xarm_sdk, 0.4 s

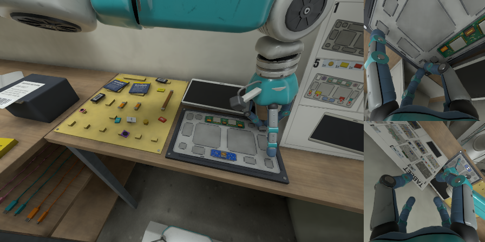R 442 -182 382, 10 -26 -96, 1 97 -26, 60, tips 0 -37 123, 36 0 123, 0 36 123, -36 0 123. L 416 -119 26, 0 -24 -97, 1 97 -24, 2, tips 0 8 122, 86 0 116, 0 -8 122, -86 0 116. Base. Head 13 46. Camera 156 18 259, 68 16 -72, 22 -97 0
right.set_servo_cartesian([441.5, -181.6, 381.7, -165.1, 5.9, -179.3])
right.set_gripper_position(403)
right.move_thumb(0.0, -36.8, 123.0)
right.move_index(36.4, 0.0, 122.7)
right.move_middle(0.0, 36.4, 122.7)
right.move_ring(-36.4, 0.0, 122.7)
left.set_servo_cartesian([415.9, -118.5, 26.0, -165.8, -0.1, 179.5])
left.set_gripper_position(12)
left.move_thumb(0.0, 7.5, 122.3)
left.move_index(85.9, 0.0, 116.5)
left.move_middle(0.0, -7.6, 121.9)
left.move_ring(-86.4, 0.0, 116.5)
base.move(0.0, 0.0, 0.0)
head.move(13.0, 45.7)

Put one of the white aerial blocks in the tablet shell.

right.set_gripper_position(402)
right.move_thumb(0.0, -36.4, 122.6)
right.move_index(36.8, 0.0, 122.8)
right.move_middle(0.0, 36.8, 122.8)
right.move_ring(-36.8, 0.0, 122.8)
left.set_servo_cartesian([416.2, -119.1, 22.3, -166.1, -0.6, 179.5])
left.set_gripper_position(1)
left.move_thumb(0.0, 6.1, 121.5)
left.move_index(86.3, 0.0, 116.0)
left.move_middle(0.0, -5.1, 120.7)
left.move_ring(-90.8, 0.0, 112.7)
head.move(12.8, 45.6)
